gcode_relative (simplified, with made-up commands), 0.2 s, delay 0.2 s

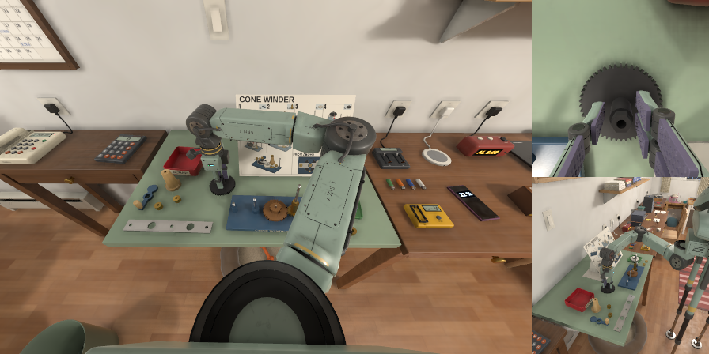R 659 175 36, 0 0 -100, 100 -2 0, 34. Base. Head 1 49. Camera 234 1 542, 66 1 -75, 1 -100 0

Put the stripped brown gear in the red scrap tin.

G91 G1 X0.1 Y0.2 Z11.8 A0.0 B0.0 C0.0 S35.7
